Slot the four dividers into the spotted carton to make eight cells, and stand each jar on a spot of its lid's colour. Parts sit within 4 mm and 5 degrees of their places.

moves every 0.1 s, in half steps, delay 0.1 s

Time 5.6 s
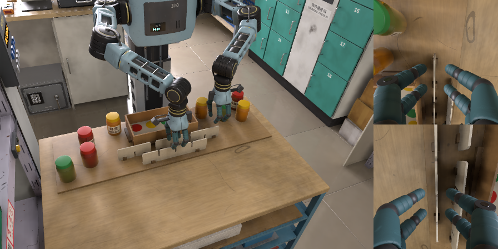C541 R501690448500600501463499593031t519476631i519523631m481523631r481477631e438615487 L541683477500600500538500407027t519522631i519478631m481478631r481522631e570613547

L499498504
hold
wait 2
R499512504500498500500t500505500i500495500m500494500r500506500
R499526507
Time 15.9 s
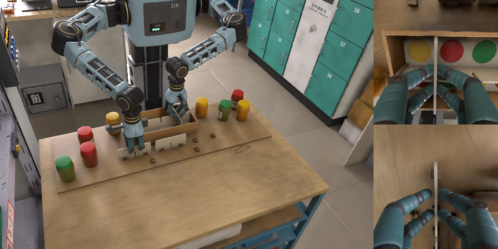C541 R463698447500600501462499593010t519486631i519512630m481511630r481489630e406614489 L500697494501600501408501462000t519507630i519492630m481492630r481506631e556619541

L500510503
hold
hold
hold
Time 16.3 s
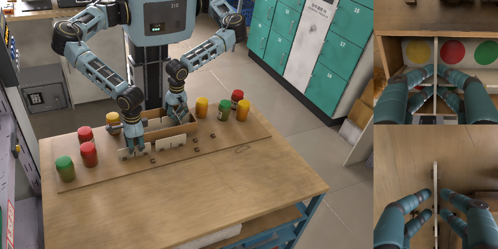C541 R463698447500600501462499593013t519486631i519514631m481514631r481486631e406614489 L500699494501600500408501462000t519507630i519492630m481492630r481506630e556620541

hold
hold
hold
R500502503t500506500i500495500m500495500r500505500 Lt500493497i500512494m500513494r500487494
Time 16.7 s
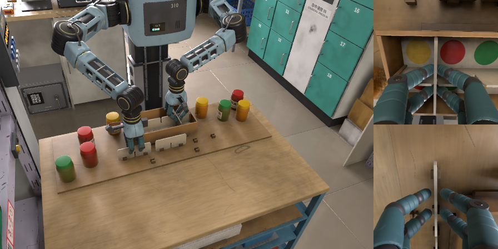C541 R463698447500600501462499593013t519486631i519514631m481514631r481486631e406614489 L500699494501600501408501462000t519507630i519492630m481492630r481506630e556620541

R499506504500502500500 L500498503t500499500i500501500m500501500r500499500
R499506504t500506500i500495500 Lt500502500i500498500m500498500r500502500
Rt500506500i500495500m500495500r500505500 L500494503t500504500i500496500m500496500r500504500
Rt500501500i500495500m500495500r500505500 L500474503t500509500i500491500m500491500r500511500
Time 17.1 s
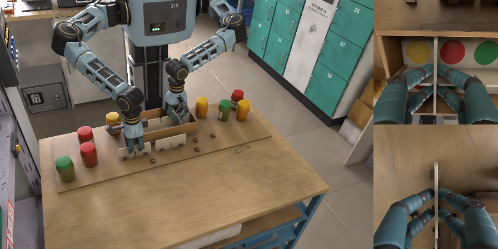C541 R463699447500600501463499593002t519492632i519510631m481510631r481490631e406615489 L500698494501600501408501462003t519509630i519490631m481490631r481508631e556620541

R500498503i500500499m500501500r500505500 L505446504t500522500i500478500m500478500r500524499
R500482503t500506497i500494497m500494497r500505497 L513410510t500524501i500477500m500477500r500525500
R502460504500498500500t500513494i500485492m500485492r500514492 L530388521499500502500i500483500r500518500
R504420511498490499500t500517492i500477488m500476487r500521488 L564404545
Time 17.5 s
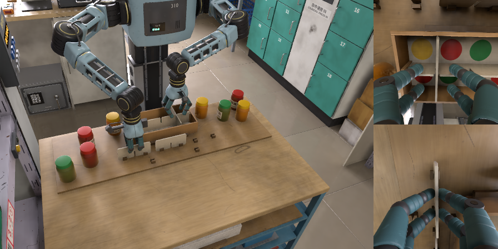C541 R463698447500600501463499593000t519493631i519509631m481509631r481493631e406615489 L501690495501600500408501462045t519531631i519470631m481470631r481530631e557616541

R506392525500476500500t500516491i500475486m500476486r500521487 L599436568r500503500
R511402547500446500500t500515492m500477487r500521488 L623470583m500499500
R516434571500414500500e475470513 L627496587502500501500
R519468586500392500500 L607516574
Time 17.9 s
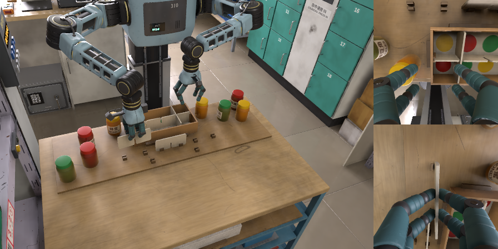C541 R464684451500600500448500586000t519494631i519509631m481508631r481494630e402610491 L515680504500600499408500462054t519536631i519465631m481465631r481535631e572609549

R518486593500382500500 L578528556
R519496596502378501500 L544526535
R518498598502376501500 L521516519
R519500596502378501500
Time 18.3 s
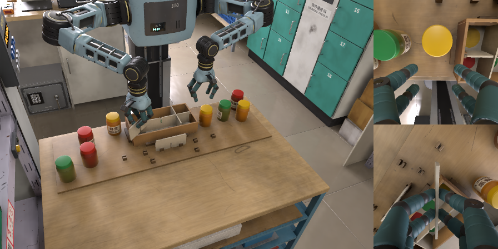C541 R467682465500600500408500538000t519494631i519509631m481508631r481494630e398608493 L527683512499600499408499462055t519536631i519465631m481465631r481535631e584610560

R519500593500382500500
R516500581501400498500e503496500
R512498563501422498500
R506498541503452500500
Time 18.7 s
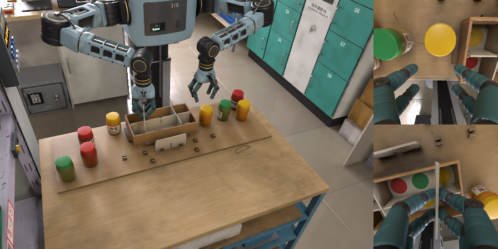C541 R470682478500600499402500478000t519494631i519509631m481508631r481494630e397608493 L528684513500600500408500462055t519536631i519465631m481465631r481535631e585610561

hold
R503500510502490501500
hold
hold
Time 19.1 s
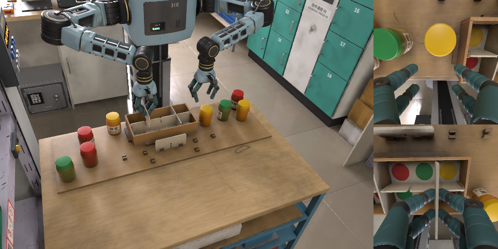C541 R470682482500600500407500463000t519494631i519509631m481508631r481494630e397607493 L528684513500600500408500462055t519536631i519465631m481465631r481535631e585610560

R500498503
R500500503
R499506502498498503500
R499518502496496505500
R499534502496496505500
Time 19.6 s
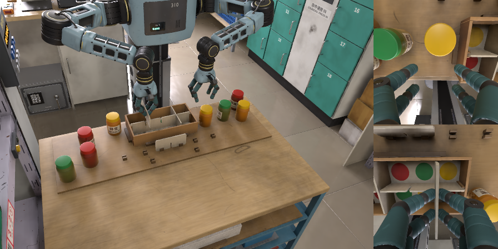C541 R470682482499600500407499462000t519494631i519509631m481508631r481494630e398607493 L528684513500600500408500462055t519536631i519465631m481465631r481535631e585610560

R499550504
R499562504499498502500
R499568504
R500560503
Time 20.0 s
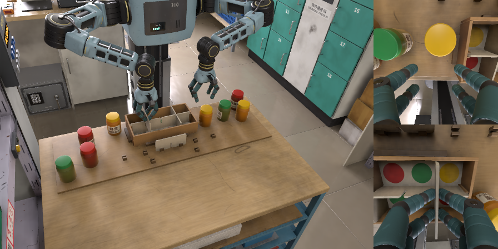C541 R470690482497600499408497461000t519494631i519509631m481508631r481494630e400609492 L528684513500600500408500462055t519536631i519465631m481465631r481535631e585610560

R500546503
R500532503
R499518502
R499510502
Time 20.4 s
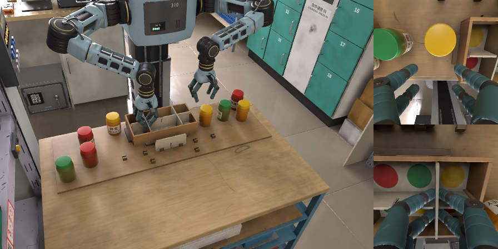C541 R470698482497600499408497461000t519494631i519509631m481508631r481494630e402613491 L528684513500600500408500462055t519536631i519465631m481465631r481535631e585610560

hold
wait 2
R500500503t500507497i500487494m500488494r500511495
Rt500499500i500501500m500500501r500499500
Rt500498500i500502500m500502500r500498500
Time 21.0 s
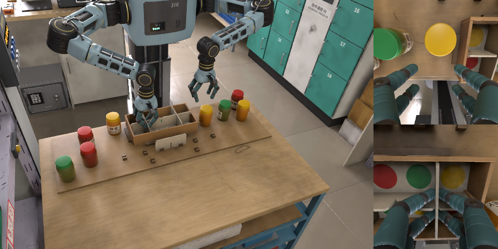C541 R470698482497600499408497461000t519494631i519509631m481508631r481493631e402613491 L528684513500600500408500462055t519536631i519465631m481465631r481535631e585610560

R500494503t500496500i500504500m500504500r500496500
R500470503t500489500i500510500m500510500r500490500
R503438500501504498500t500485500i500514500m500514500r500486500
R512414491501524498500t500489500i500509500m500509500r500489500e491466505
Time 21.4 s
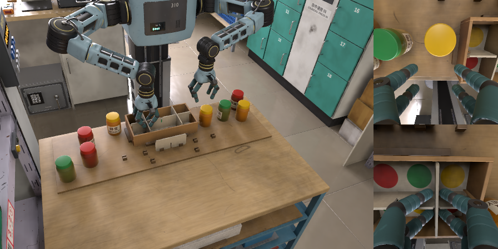C541 R470696482497600499408497461014t519486631i519516631m481515631r481486631e402613491 L528684513500600500408500462055t519536631i519465631m481465631r481535631e585610560

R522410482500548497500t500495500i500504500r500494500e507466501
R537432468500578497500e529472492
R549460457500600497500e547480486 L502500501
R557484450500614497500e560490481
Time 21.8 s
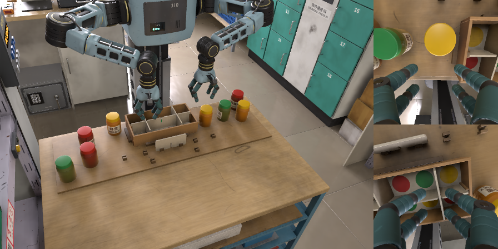C541 R474684479498600500401498487028t519478631i519522631m481522631r481478631e402608491 L528684513500600500408500462055t519536631i519465631m481465631r481535631e585610560

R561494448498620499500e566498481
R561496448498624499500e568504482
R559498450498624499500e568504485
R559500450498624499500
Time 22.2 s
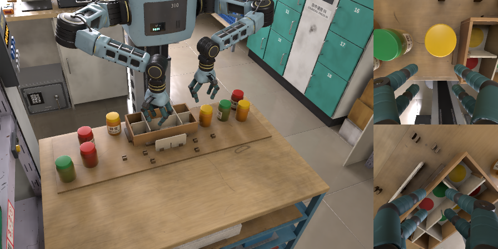C541 R483683470499600500413499550028t519478631i519522631m481522631r481478631e411607489 L528684512500600500408500462055t519536631i519465631m481465631r481535631e585610560

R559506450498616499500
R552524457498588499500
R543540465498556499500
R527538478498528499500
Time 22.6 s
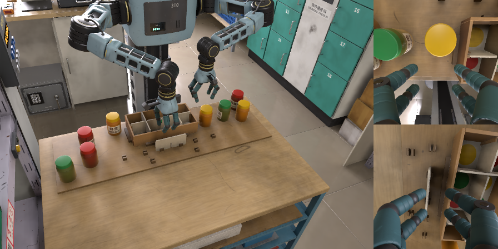C541 R492685462499600501455499589028t519478631i519522631m481522631r481478631e422608487 L528684513500600500408500462055t519536631i519465631m481465631r481535631e585610560

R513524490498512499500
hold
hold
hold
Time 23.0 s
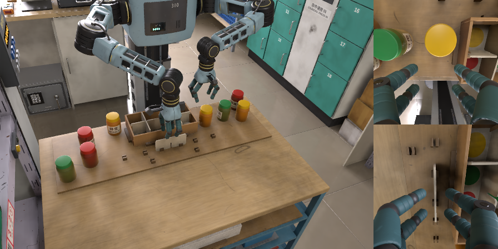C541 R495689460500600501463499593028t519478631i519522631m481522631r481478631e427611486 L528684513500600500408500462055t519536631i519465631m481465631r481535631e585610560

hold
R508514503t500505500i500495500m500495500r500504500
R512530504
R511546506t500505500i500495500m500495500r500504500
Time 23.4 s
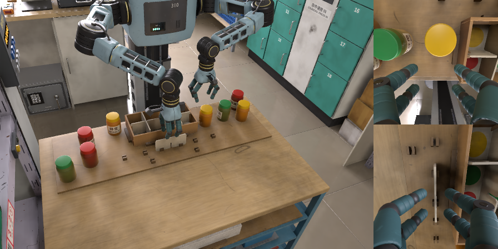C541 R495690460500600501463499593024t519480631i519520631m481520631r481480631e427611486 L528684513500600500408500462055t519536631i519465631m481465631r481535631e585610560

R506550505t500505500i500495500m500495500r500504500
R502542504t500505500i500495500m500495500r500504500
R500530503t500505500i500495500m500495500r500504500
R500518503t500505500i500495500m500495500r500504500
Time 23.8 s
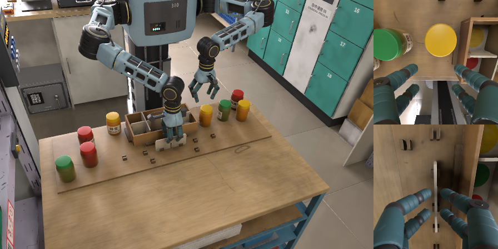C541 R497697460500600501463499593012t519487631i519514631m481514631r481484631e429615486 L528684513500600500408500462055t519536631i519465631m481465631r481535631e585610560

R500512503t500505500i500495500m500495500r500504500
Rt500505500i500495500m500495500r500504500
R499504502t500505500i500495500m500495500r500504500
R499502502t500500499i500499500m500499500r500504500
